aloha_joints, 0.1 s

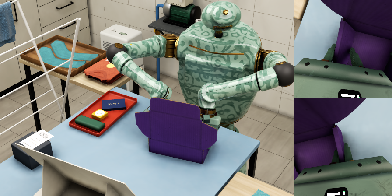R joints 117 32 -111 107 -127 80 54, 562 -126 20, 39 1 -92, 4 -100 1, 9. L joints 125 21 -115 105 -115 80 63, 533 76 43, 32 3 -95, 5 -100 -1, 44. Torso joints 247. Base. Camera 1925 471 1186, -77 -35 -54, -40 92 -2
[2.188, 0.365, -2.016, 1.838, -2.004, 1.392, 1.107, 0.40, 2.034, 0.551, -1.935, 1.860, -2.222, 1.402, 0.941, 0.09, 0.247, 0.000, 0.000, 0.000]

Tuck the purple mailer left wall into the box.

[2.184, 0.348, -2.065, 1.827, -2.112, 1.370, 1.155, 0.40, 2.028, 0.552, -1.939, 1.872, -2.249, 1.391, 0.963, 0.07, 0.246, 0.000, 0.000, 0.000]
